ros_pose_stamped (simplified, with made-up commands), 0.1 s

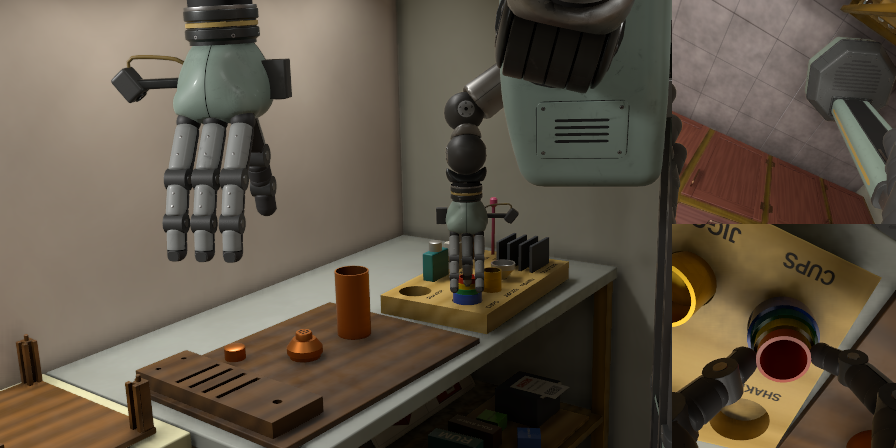R 238 -488 94, 0 3 -100, -9 100 3, 33, tips 0 -26 145, 23 88 141, 0 24 146, -23 85 142. L 334 449 432, 0 0 -100, 0 -100 0, 126, tips 0 76 145, 23 -74 147, 0 -74 147, -23 -74 147. Base. Camera 70 1122 599, 25 -94 -24, -97 -24 -5
right_pose: {position: {x: 0.2382, y: -0.4881, z: 0.0942}, orientation: {x: 0.043, y: -0.999, z: -0.015, w: 0.001}}
right_gripper: {position: 0.0326}
right_thumb: {thumb_x: 0.0000, thumb_y: -0.0263, thumb_z: 0.1448}
right_index: {index_x: 0.0230, index_y: 0.0876, index_z: 0.1407}
right_middle: {middle_x: 0.0000, middle_y: 0.0240, middle_z: 0.1465}
right_ring: {ring_x: -0.0230, ring_y: 0.0851, ring_z: 0.1425}
left_pose: {position: {x: 0.3336, y: 0.4491, z: 0.4324}, orientation: {x: 1.000, y: 0.000, z: -0.001, w: 0.001}}
left_gripper: {position: 0.1261}
left_thumb: {thumb_x: 0.0000, thumb_y: 0.0757, thumb_z: 0.1449}
left_index: {index_x: 0.0230, index_y: -0.0741, index_z: 0.1465}
left_middle: {middle_x: 0.0000, middle_y: -0.0741, middle_z: 0.1465}
left_ring: {ring_x: -0.0230, ring_y: -0.0741, ring_z: 0.1465}
base: {forward: 0.0000, left: 0.0000, turn_left: 0.000}

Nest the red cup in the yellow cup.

right_pose: {position: {x: 0.2391, y: -0.4884, z: 0.0941}, orientation: {x: 0.044, y: -0.999, z: -0.014, w: 0.001}}
right_gripper: {position: 0.0344}
right_thumb: {thumb_x: 0.0000, thumb_y: -0.0277, thumb_z: 0.1448}
right_index: {index_x: 0.0230, index_y: 0.0884, index_z: 0.1411}
right_middle: {middle_x: 0.0000, middle_y: 0.0255, middle_z: 0.1464}
right_ring: {ring_x: -0.0230, ring_y: 0.0850, ring_z: 0.1426}
left_pose: {position: {x: 0.3339, y: 0.4489, z: 0.4324}, orientation: {x: 1.000, y: 0.000, z: -0.001, w: 0.001}}
